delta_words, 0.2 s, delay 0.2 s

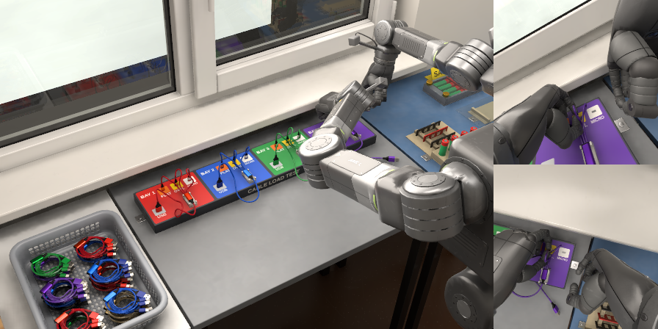R 356 1087 1448, -3 62 -78, -21 76 61, 9, tips 18 30 106, 17 64 108, 6 43 74, -10 40 66, -21 39 59. L 263 1124 1449, 15 97 21, 54 10 -84, 0, tips 17 -37 107, 19 -53 108, 6 -45 63, -10 -43 56, -22 -42 51. Base. Camera 1160, 0 67 75, 100 0 0

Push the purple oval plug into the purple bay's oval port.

R right 0 close 1t500500500i500500499m500500500r500500500l500500500 L left 1 down 2 near 1 tipaway 0t501491495i501508495m500500503r500501501l500501501 B500500500
